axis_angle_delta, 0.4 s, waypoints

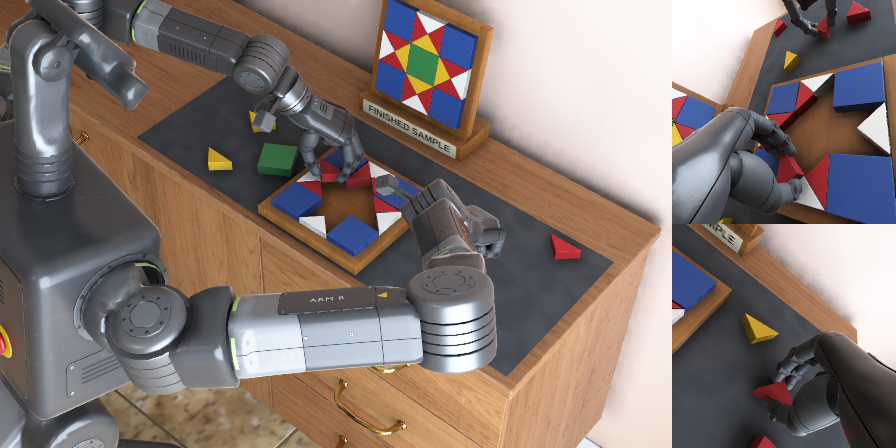R 596 -184 25, 0 0 -100, 99 15 0, 18, tips 15 29 124, 24 61 126, 6 62 125, -10 40 62, -21 40 56. L 554 87 43, 0 0 -100, -70 71 0, 26, tips 15 -25 124, 24 -65 125, 5 -67 125, -10 -42 57, -22 -41 52. Camera -265 -959 1292, 43 54 -72, 78 -63 0

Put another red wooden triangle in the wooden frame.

right position: -0.6 1.9 3.9; gripper: 0.3; thumb: 0.1 0.7 -0.2; index: -0.1 -0.4 -0.2; middle: 0.0 -0.3 -0.1; ring: 0.0 0.1 -0.4; little: 0.0 0.1 -0.3
left position: 0.0 0.1 0.2; rotation: 0.63 0.44 -0.65 0.1; gripper: 4.5; thumb: 0.0 1.1 0.0; index: -0.1 -1.3 0.0; middle: 0.1 -1.0 0.0; ring: 0.0 0.0 0.2; little: 0.1 0.2 0.3
